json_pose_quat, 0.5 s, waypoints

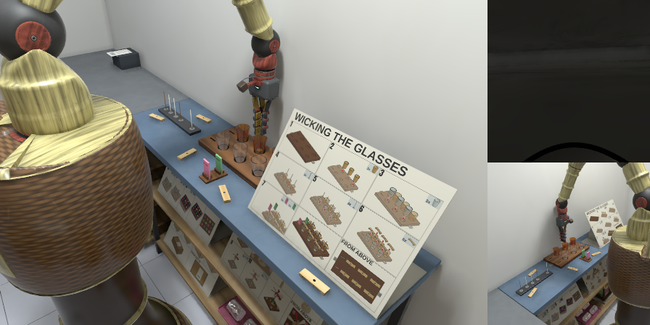R 581 -176 103, 0 0 -100, -27 -96 0, 1. Camera -273 -730 666, 66 49 -57, 60 -80 1
{"arm": {"position": [0.581, -0.176, 0.103], "rotation": [0.002, -0.991, 0.137, 0.001], "gripper": 0.001}}

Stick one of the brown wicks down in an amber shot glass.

{"arm": {"position": [0.581, -0.176, 0.096], "rotation": [0.001, -0.991, 0.137, 0.001], "gripper": 0.000}}
